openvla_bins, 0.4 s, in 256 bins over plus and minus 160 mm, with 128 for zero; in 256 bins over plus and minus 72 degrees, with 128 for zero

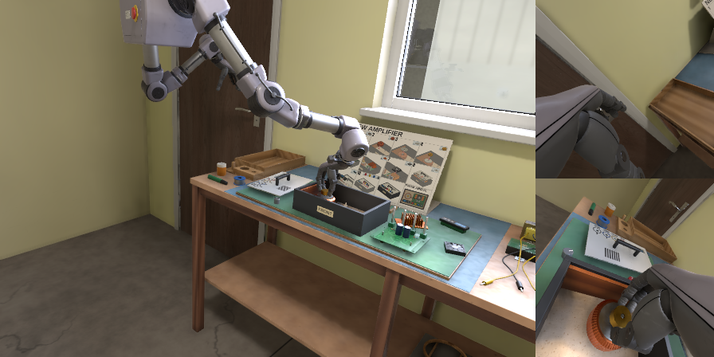R 208 43 1330, -7 94 33, -42 -32 85, 31, tips 15 24 124, 23 70 125, 5 69 125, -11 40 66, -27 37 59. L -184 -430 1773, -7 94 32, -83 13 -55, 96, tips 15 12 123, 26 -105 124, 5 -106 125, -16 -106 122, -40 -102 103. Base. Camera 536, 7 -94 -32

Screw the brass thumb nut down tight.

128 128 129 124 179 146 31 128 133 127 128 126 128 128 125 128 128 128 128 128 128 128 128 128 128 128 128 128 255 128 128 128 128 128 128 128 128 128 128 128 128 128 128 128 128 128 128
